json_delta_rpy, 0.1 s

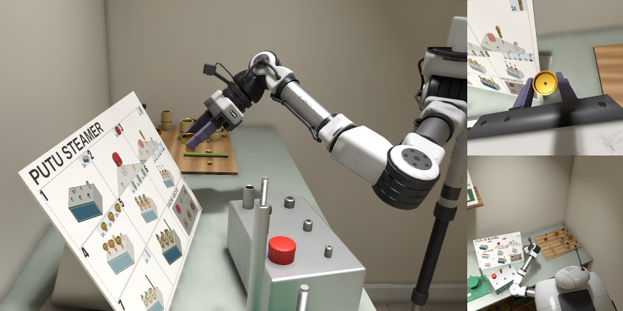R 803 183 161, 67 31 -68, 42 -91 0, 44. Camera 585 1030 473, 13 -92 -37, -99 -16 6

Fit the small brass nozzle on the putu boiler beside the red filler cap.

{"arm": {"position": {"x": -16.6, "y": 16.9, "z": 3.9}, "rotation": {"roll": 0.0, "pitch": -0.1, "yaw": 2.2}, "grip": 0.34}}
